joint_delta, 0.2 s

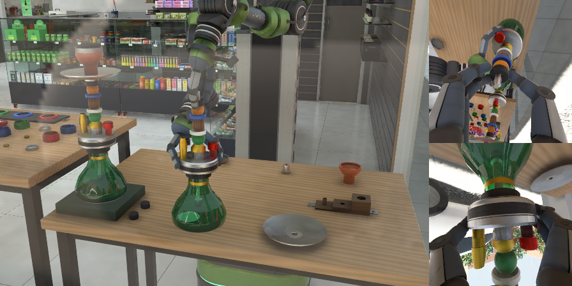R joints -19 12 63 -60 -31 -45, 682 -39 876, 64 45 -62, -57 82 0, 94, tips 0 -53 145, 12 58 146, -12 57 146. L joints -21 38 66 -2 -70 -158, 684 -33 1040, -14 -17 -98, 99 -6 -13, 27, tips 0 21 145, 12 -24 146, -12 -21 147. Torso joints 757. Base. Camera 1701 316 1277, -91 -27 -31, -29 96 0

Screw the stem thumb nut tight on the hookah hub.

R501498503503501498485t500535497i500469499m500470499 L477488520342437796505t500503500i500498500m500498500 B500500500
